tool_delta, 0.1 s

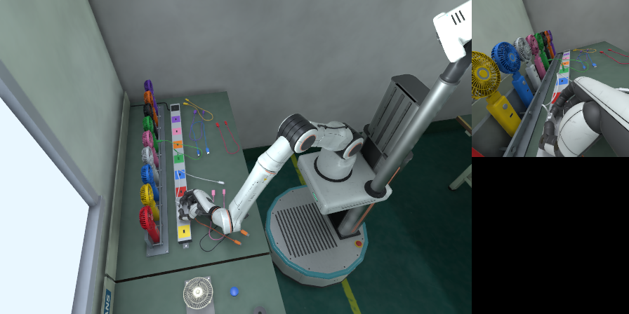R -256 1098 612, -79 61 -4, -7 -4 100, 0, tips 27 52 152, 26 82 157, 9 64 89, -14 61 79, -31 60 72. Base. Camera 1137, -1 77 64, 100 1 0

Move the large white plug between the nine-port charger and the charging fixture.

R495499503500500500500t498516494i504480488m500500500r499500500l501500500 B500500500
